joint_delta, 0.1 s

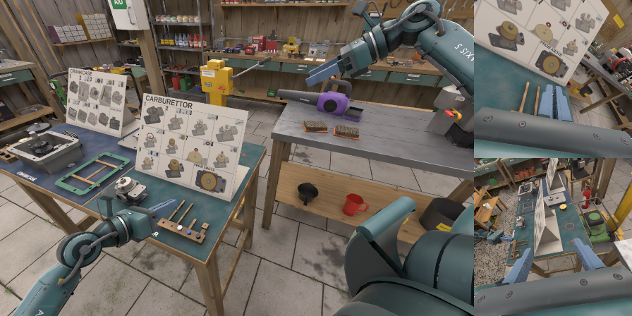R joints 138 89 -111 85 -55 74 -39, 470 -473 374, 64 52 -57, 62 -78 -2, 74. L joints 26 20 -41 99 -111 39 -13, 496 -51 85, 38 -87 -30, -78 -48 40, 4. Torso joints 434. Base. Camera 105 -42 512, 69 -39 -61, -49 -87 0

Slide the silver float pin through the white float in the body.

L543510547447566562597496 B500500500
